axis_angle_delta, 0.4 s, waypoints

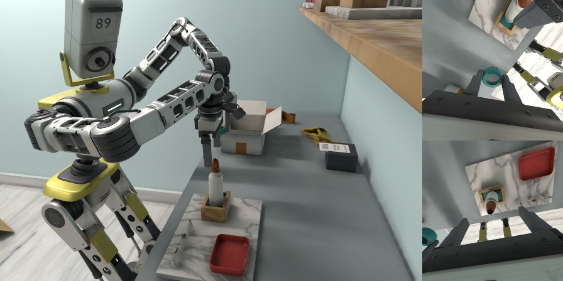R 465 -53 231, 1 4 -100, 9 -100 -4, 110. L 438 111 239, 0 0 -100, -92 -39 0, 41. Base. Camera 713 -821 632, -28 87 -41, 95 30 -2

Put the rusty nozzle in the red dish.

right position: 0.5 0.5 -4.8; rotation: -0.96 0.27 0.03 2.2; gripper: 5.9
left position: -0.1 -0.1 0.1; gripper: 0.1
base: 0.0 0.0 0.0
